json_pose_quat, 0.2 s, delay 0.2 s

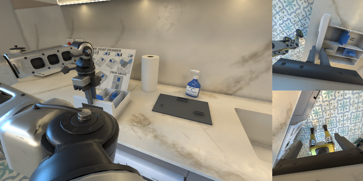R 278 -18 248, 0 0 -100, 0 -100 0, 110. L 69 575 112, 1 2 -100, 66 75 2, 15. Head 68 27. Camera 75 85 389, 34 83 -45, 93 -38 0
{"right": {"position": [0.278, -0.018, 0.248], "rotation": [0.001, -1.000, 0.000, 0.000], "gripper": 0.110}, "left": {"position": [0.069, 0.575, 0.112], "rotation": [0.000, -0.354, -0.935, -0.009], "gripper": 0.015}, "head": [1.184, 0.471]}

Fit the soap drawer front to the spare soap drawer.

{"right": {"rotation": [0.001, -1.000, 0.001, 0.000]}, "left": {"position": [0.069, 0.575, 0.102], "gripper": 0.001}}
